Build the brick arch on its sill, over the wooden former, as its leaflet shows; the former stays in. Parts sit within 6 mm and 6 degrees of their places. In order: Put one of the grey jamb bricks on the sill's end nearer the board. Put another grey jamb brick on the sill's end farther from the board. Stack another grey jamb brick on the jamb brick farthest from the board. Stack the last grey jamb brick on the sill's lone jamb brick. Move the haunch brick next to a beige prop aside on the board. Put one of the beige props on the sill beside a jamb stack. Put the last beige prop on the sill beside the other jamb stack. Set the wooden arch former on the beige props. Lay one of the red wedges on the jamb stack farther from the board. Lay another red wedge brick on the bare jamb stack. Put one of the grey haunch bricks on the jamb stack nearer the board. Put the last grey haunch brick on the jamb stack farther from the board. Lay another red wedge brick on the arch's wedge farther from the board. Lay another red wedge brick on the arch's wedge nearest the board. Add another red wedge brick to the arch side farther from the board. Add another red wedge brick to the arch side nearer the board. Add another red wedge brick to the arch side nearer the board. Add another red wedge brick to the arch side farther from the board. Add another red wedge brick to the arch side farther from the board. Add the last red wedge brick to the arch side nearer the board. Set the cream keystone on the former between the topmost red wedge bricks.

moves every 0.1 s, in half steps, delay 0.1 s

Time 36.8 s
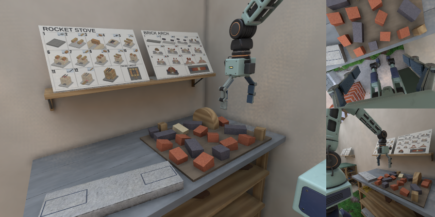C515 R574544412500600499588500547138e600428342

hold
R493506504500502500500
R479516510501504502460
R460532518504508502460
R444548527507512502460
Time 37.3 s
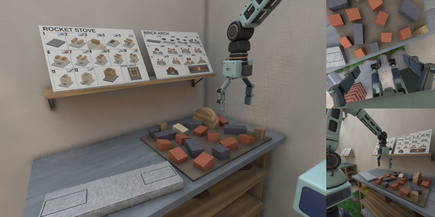C515 R571547414500600500590500544134e599429344

R432560531508516504460
R423566533510518505460
R420570536510520505471
R420570536511520504500
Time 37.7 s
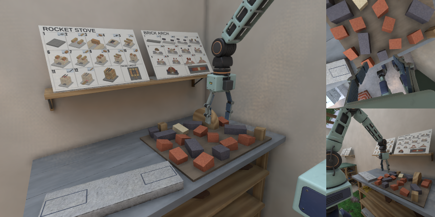C515 R554562422498600506595500531073e588435358

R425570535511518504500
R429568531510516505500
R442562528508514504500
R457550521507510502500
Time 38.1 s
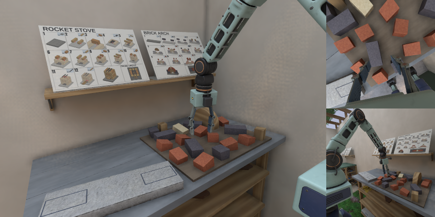C515 R540576428498599512598500520073e577443365

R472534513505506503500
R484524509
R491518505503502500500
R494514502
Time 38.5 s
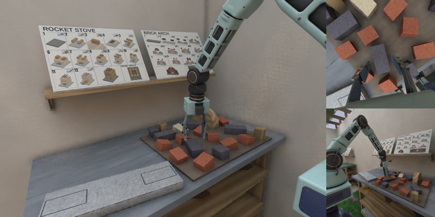C515 R534583430497599515599500516073e570449369

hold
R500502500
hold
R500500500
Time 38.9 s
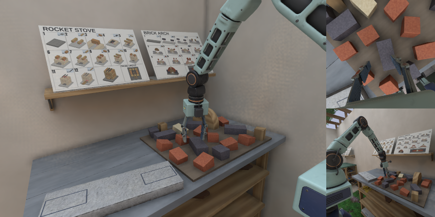C515 R534585431498599515599500515073e568450370

hold
R509496508500496500500
R525490518498490501500
R550486534497480500500
R574484550496468498500
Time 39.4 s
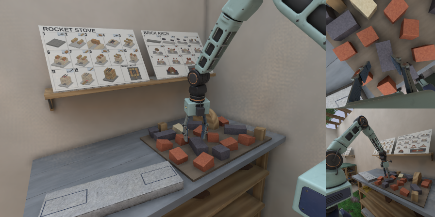C515 R536584432497599515598500519073e571450371

R589486561493458498500
R598488566493454498500
R602494568495452497500
R601496569495450494500
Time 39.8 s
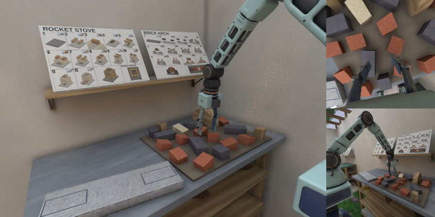C515 R555581445495599509588500547073e587450380

R601498569495450494500
R599500568495450494500
R599504568498452494500
R597508568498454494500
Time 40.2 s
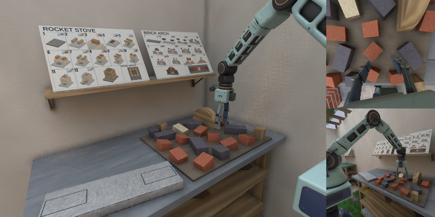C515 R577580460496600503564500577073e603457390

R586510561498460494500
R570514548499468496500
R548516535500478497500
R529514522500488497500
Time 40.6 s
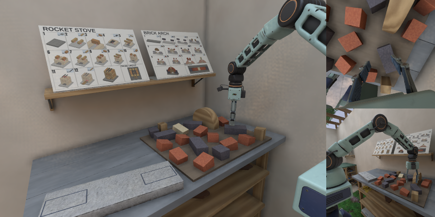C515 R598583474498600500536501593073e614470399

R517514511500494497500
R511512507
hold
R500502503
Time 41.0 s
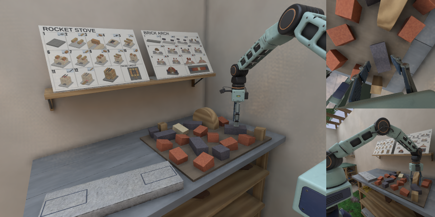C515 R601585476500600499532501595073e614472400

hold
R500500500
hold
R500510500500498500500
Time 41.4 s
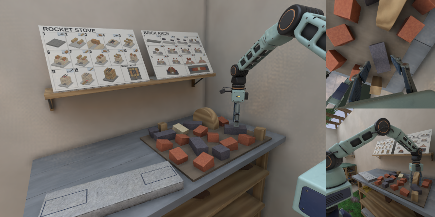C515 R601586476500600500532501595073e614472400

R500530500
R498542501
R498544501
R500534500
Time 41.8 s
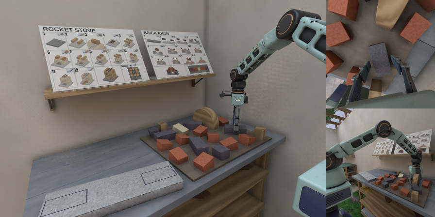C515 R601592477500600499531501595073e614475402

R502524499
R500512500
hold
hold
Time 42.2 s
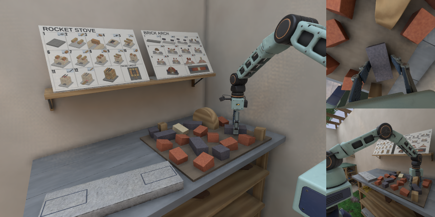C515 R601597476500600499531501595073e614478404

R500500500500500500473
hold
hold
hold
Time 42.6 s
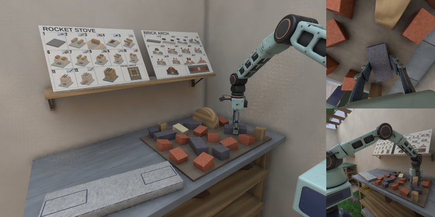C515 R601597476500600499531501595056e614479404

hold
hold
hold
hold
R500480500
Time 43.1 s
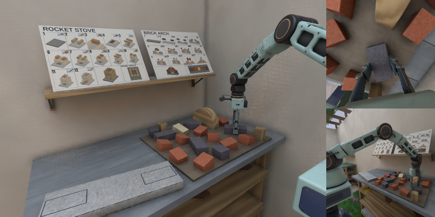C515 R601597476500600499531501595055e614479404

R499460498
R492442494
R483436483502498499500
R459442461500494500500
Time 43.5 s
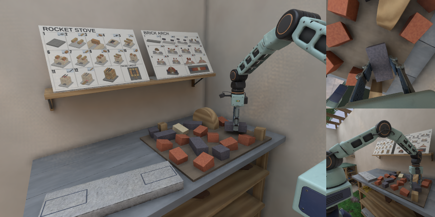C515 R600588475500600500531500595055e613471400

R437454444500490500500
R421466428500486500500
R414474423499484498500
R413480422499484498500
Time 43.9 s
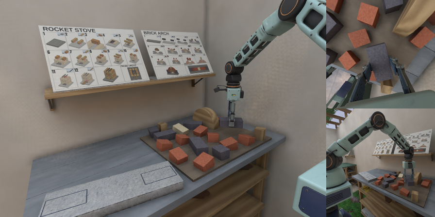C515 R588580465500600501525499597055e609461393

R412486420498484501500
R410488419498482501500
R412490420498482501500
R409494420499482498500
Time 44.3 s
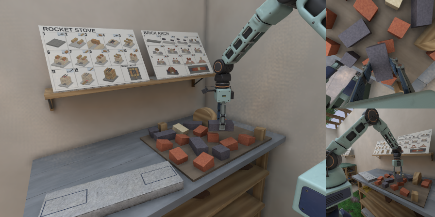C515 R568577447500600501512499599055e600452385

R410494422500482500500
R409496420498482501500
R410496419498482501500
R410498419498482501500
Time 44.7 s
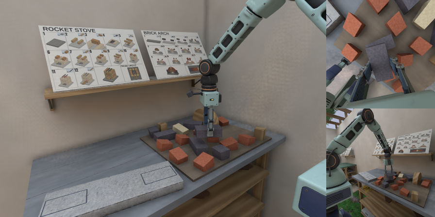C515 R548576430500600501498499600055e591448379

R409500420500482500500
R411502423500482500500
R407502421498482501500
R406504420498482501500
